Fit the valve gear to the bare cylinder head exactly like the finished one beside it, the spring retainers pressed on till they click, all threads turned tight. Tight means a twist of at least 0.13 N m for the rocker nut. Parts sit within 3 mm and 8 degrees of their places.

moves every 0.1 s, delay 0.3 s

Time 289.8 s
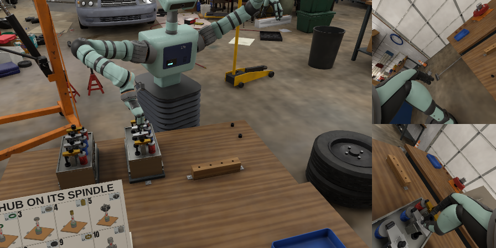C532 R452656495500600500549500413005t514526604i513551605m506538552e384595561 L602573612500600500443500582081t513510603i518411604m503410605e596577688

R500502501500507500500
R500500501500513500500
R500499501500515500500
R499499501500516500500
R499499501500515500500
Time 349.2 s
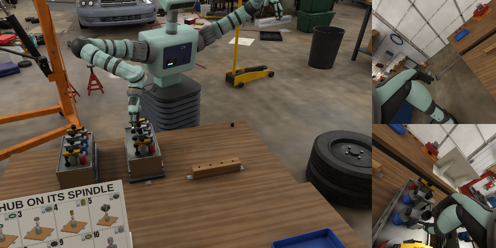C532 R446661509500600500482500402011t513522604i513556605m505537562e384594562 L602573613500600500443500582081t513510603i518411604m503410605e596577688

R499498502499477500500
R499498502500482499500
R499498501500490499500i500499500
hold
hold
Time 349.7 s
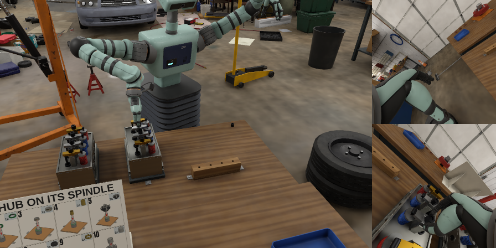C532 R448661508500600500511500401012t513522604i513557605m505537562e382595564 L602573613500600500443500582081t513510603i518411604m503410605e596577688

R500499501500500500500t500503500i500497500
Rt500505500i500495500
Ri500495500
Rt500505500i500495500
Rt500503499i500496499
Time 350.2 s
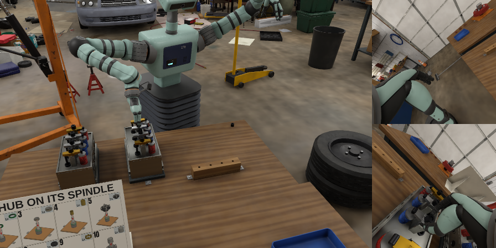C532 R448661508500600500517500401010t513523604i513555605m505537562e380595565 L602574612500600500443500582081t513510603i518411604m503410605e596577688

Rt501510497i502489496m500500498
Rt501517493i503482492m500500497
R500498501t502519493i504481492
Rt502520492i504481492m500500497
Rm500500497
hold
Rt507519493i493484492m500500497
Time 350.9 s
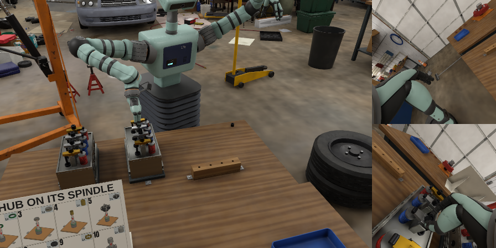C532 R448661508500600500517500401004t513527604i514551605m505537560e380595565 L602573612500600500443500582081t513510603i518411604m503410605e596577688

Rt511518493i492485492
R501497501500501500500
R501497501500507500500t514518493i494483492m500500498
R499498501500515500500t514520493i500483493
R499498501500518500500
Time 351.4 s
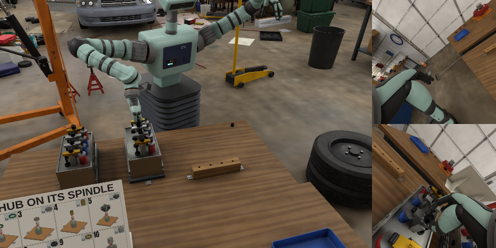C532 R448661508500600500517500401000t506530603i523547604m505537555e380595565 L602573612500600500443500582081t513510603i518411604m503410605e596577688

R500498501500518500500
R500498501500518500500t507520492i503483493m500501499
R500498501500519500500
R501498501500519500500
R501498501500518500500i501482492e517495488
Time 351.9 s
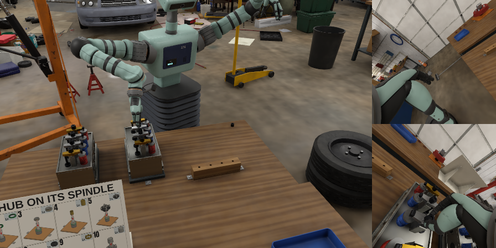C532 R448661508500600500492500400004t514527605i514551605m506537554e384594561 L602573613500600500443500582081t513510603i518411604m503410605e596577688

R501498501500518501500
R500498501500518501500
R500498501500518500500
R501498500500517500500t510520492i499481492
R500498501500511500500
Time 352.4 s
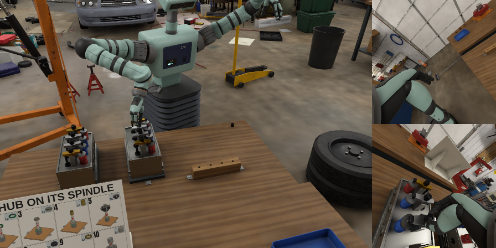C532 R448661508500600500458500409004t512527604i517551605m506538553e391593556 L602573612500600500443500582081t513510603i518411604m503410605e596577688

R500498501t513520492
hold
hold
Rt507511497i500490497
R500498501500501500500t499500500i500499500
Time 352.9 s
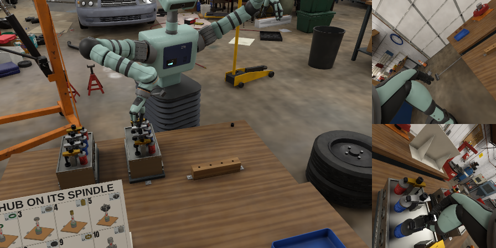C532 R448661508500600500439500421004t510528604i516551605m506538553e396592552 L602574612500600500443500582081t513510603i518411604m503410605e596577689

Rt500499500i500501500
Rt500498500i500501500
Rt501498500i500502500
Rt501498500i500502500
R499499501t502494500i499506500m500499503
Rt502495500i498505499m500500505
Rm500500505
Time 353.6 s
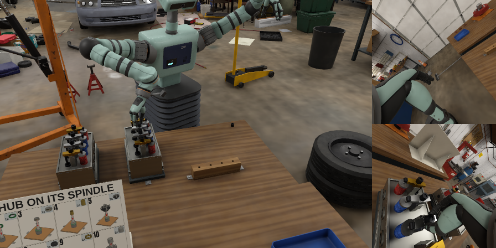C532 R448661508500600500438500421008t509525604i516553606m506538553e396592552 L602573613500600500443500582081t513510603i518411604m503410605e596577689

Rt502499500i498501500m500500505
Rm500500504
Rm500499504
Rm500500502
hold
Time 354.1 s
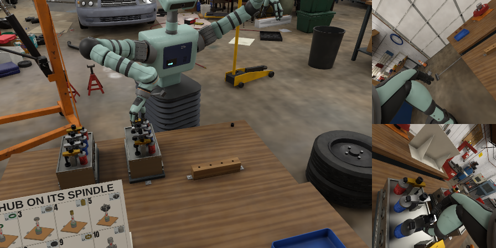C532 R448661508500600500438500421015t512520604i514559605m506537558e396592552 L602573613500600500443500582081t513510603i518411604m503410605e596577689

Rm500500501
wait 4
R500499500t500502500i500497499
Rt501509499i501490498m500500499
R499498501500490500500t500503499i500497499m499500500
R499498501500473500500t501509498i501491498m500500498
R499498501499468500500t499498501i499504501m500500501
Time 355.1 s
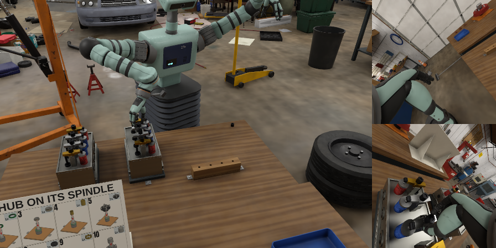C532 R448661508500600500438500421013t513521604i513557605m506536562e396592552 L602573613500600500443500582081t513510603i518411604m503410605e596577689

R498498501499474500500t499497501
R498499501500483500500t499496501i499505501m500500501
Rt500498500
Ri500501500
Ri500499500
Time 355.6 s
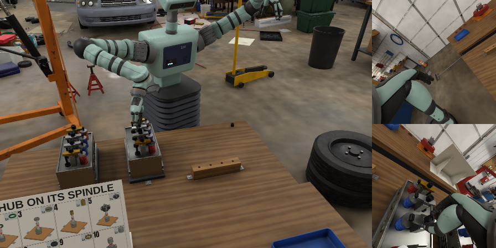C532 R448661508500600500477500403011t513523605i513556605m505536563e388593558 L602573613500600500443500582081t513510603i518411604m503410605e596577689

R500498501t500506500i500495500
hold
Ri500495500
Rt500500499i501494500
Rt500499500i501494500
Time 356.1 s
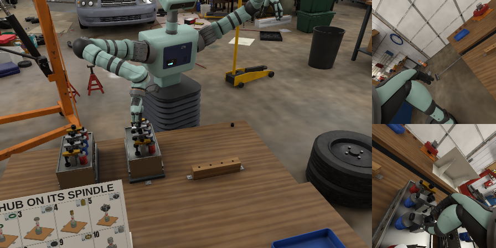C532 R448661508500600500480500402009t513524605i513555606m505536562e387594559 L602574612500600500443500582081t513510603i518411604m503410605e596577688

Rt501509498i501493498m500500499
Rt502517495i502487494m500500497
Rt502524491i503482491
Rt502522492m500500497
Ri503482492m500500497
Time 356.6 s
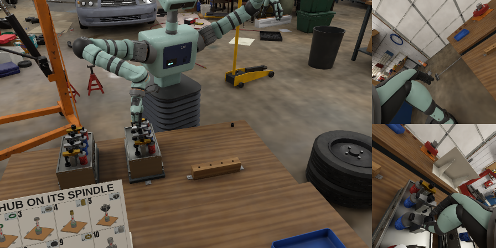C532 R448661508500600500480500402006t513525605i513550606m505536562e387594559 L602573612500600500443500582081t513510603i518411604m503410605e596577688

hold
Rm500500497
hold
R500498501500504500500
R500498501500511500500m500500498
R500498501500515500500
R500498501499517500500
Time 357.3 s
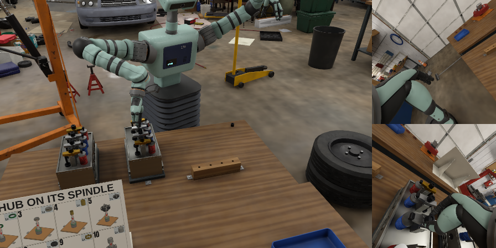C532 R448661508500600500479500402004t513527604i513550605m506537556e387594559 L602573613500600500443500582081t513510603i518411604m503410605e596577688

R500498501499518500500t504521492m500501498
R500498502500517500500
R499498502500517500500t507521492
R499498501500517500500
R499498502500517500500e516496492
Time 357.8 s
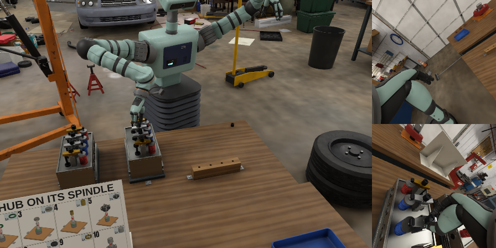C532 R448661508500600500451500413004t509527604i514550605m506537554e392593555 L602574612500600500443500582081t513510603i518411604m503410605e596577689

R499498502500517500500t510521493
R499498502500514500500t512521493
hold
Rt515521492
hold
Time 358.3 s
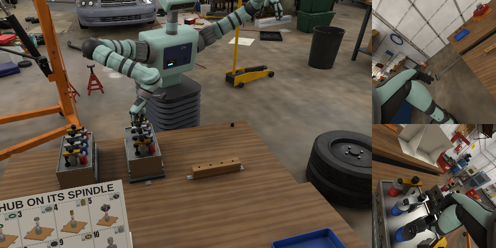C532 R448661508500600500426500433003t506528604i515550605m506538553e399592551 L602574612500600500443500582081t513510603i518411604m503410605e596577688

hold
R500498501500500500500
Rt516521492i502482493
hold
hold
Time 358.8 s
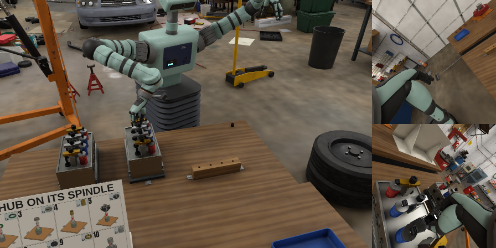C532 R448661508500600500424500435003t506528604i515550605m506538553e401592550 L602573612500600500443500582081t513510603i518411604m503410605e596577688

Ri499481491
hold
hold
Rt515522491i503483493
hold
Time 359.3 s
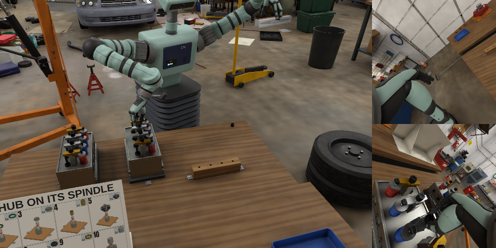C532 R448661508500600499424500435004t508527604i514550605m506538553e401592550 L602573613500600500443500582081t513510603i518411604m503410605e596577688

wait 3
Rt508511497i501491497
Rt500499500i500499500
Ri500501500
Rt501499500i500502500
Rt501499500i500502500
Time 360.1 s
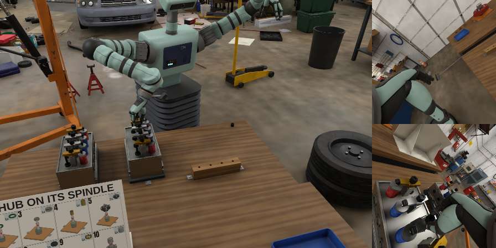C532 R448661508500600500425500434005t509527604i513551605m506538553e401592550 L602573613500600500443500582081t513510603i518411604m503410605e596577688

Rt501498500i500502500
Rt503493500i500506500m500499503
Rt504495500i500507499m500498504
Rt503497500i499504500m500498506
Rt502500500i500501500m500500506
Rm500501505
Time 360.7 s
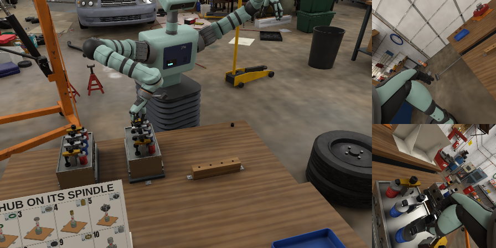C532 R448661508500600500424500435011t509522604i513555606m506538553e401592550 L602573613500600500443500582081t513510603i518411604m503410605e596577688

Ri500499500m500500502
Rm500500502
hold
hold
R498498502t501503500i501497500
